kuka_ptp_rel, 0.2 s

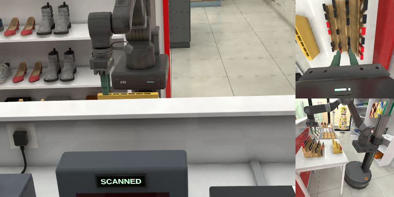R joints -2 51 51 0 78 -87, 707 -36 213, -1 0 -100, 100 -2 -1, 26. Torso joints 475. Base. Camera 2020 252 751, -91 -10 -40, -9 99 -5

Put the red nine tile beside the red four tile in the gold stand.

PTP_REL {A1 1.05, A2 6.43, A3 -11.46, A4 -0.01, A5 5.02, A6 -1.02}
